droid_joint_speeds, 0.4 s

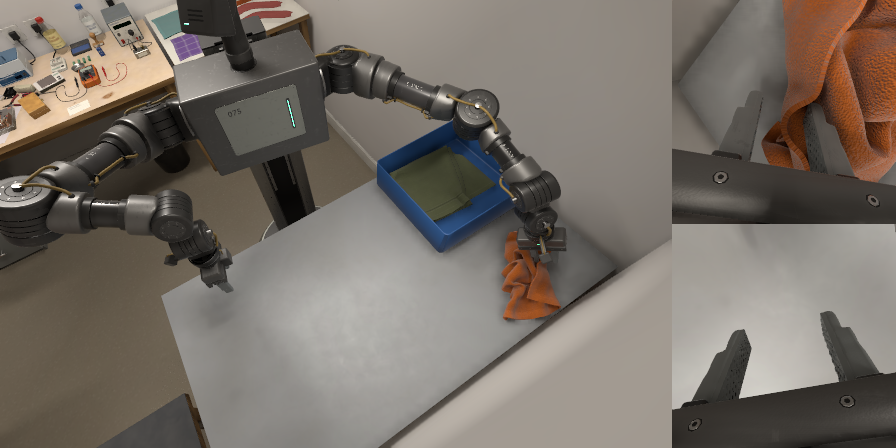R joints 115 35 -117 127 -68 9 90, 433 -237 181, 0 0 -100, -100 2 0, 60. L joints 87 43 -113 44 -54 -6 -126, 678 622 72, 32 35 -88, -59 -66 -47, 36. Torso joints 715. Camera 897 -15 996, -52 11 -85, 35 93 -9

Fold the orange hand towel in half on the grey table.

[0.00, 0.00, 0.00, 0.00, 0.00, 0.00, 0.00, 0.46, -0.01, -0.01, 0.00, -0.02, 0.01, 0.01, 0.00, 0.68, 0.000]
